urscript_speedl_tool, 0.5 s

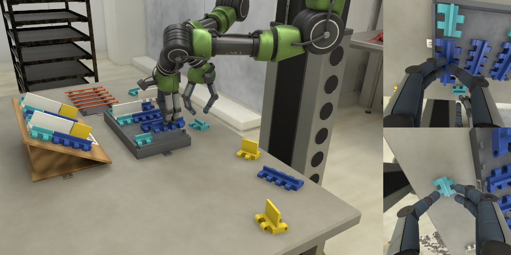R 28 417 1031, -5 99 -13, -95 -8 -29, 27, tips 0 -22 145, 12 22 146, -12 21 147. L -67 394 904, 0 100 0, -50 0 87, 2, tips 0 9 145, 12 -10 146, -12 -10 146. Base. Camera 482, 0 42 91, 100 -1 0

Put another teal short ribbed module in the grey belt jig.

speedl(in_tool([0.002, 0.003, 0.058, 0.12, -0.15, -0.14]), a=5) # right
rq_move(211) # right
set_thumb([0.000, 0.007, 0.000]) # right
set_index([0.000, -0.005, 0.000]) # right
set_middle([0.000, -0.006, 0.000]) # right
speedl(in_tool([0.002, 0.001, 0.029, 0.00, 0.00, -0.02]), a=5) # left
rq_move(255) # left
set_thumb([0.000, 0.000, 0.000]) # left
set_index([0.000, 0.000, 0.000]) # left
set_middle([0.000, 0.000, 0.000]) # left
set_base([0.000, 0.000, 0.000])
